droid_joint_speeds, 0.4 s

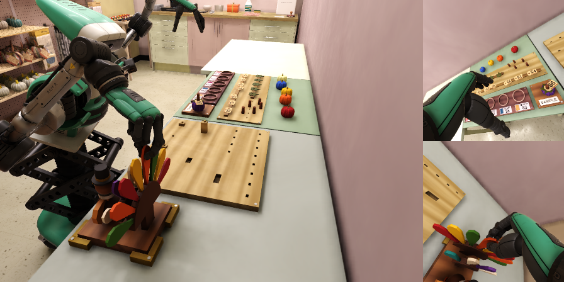R joints 104 91 -42 96 69 -97 11, 474 -576 187, -3 -23 -97, 94 -33 5, 1, tips 15 40 125, 24 54 126, 6 56 125, -10 43 56, -22 42 51. L joints 156 47 -83 91 96 -103 45, 519 197 312, 0 0 -100, -100 0 0, 96, tips 15 12 123, 21 -106 124, 4 -106 125, -13 -107 122, -28 -104 102. Torso joints 85. Base. Camera 602 -1051 502, 2 86 -52, 100 -1 2

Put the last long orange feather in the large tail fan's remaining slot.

[-0.03, 0.05, -0.03, 0.02, 0.03, 0.07, 0.02, 1.00, 0.000, 0.000, 0.000, 0.000, 0.000, 0.000, 0.000, 0.000, 0.000, 0.000, 0.000, 0.000, 0.000, 0.000, 0.000, 0.00, 0.00, 0.00, 0.00, 0.00, 0.00, 0.00, 0.00, 0.000, 0.000, 0.000, 0.000, 0.000, 0.000, 0.000, 0.000, 0.000, 0.000, 0.000, 0.000, 0.000, 0.000, 0.000, 0.000, 0.000, 0.000, 0.000]
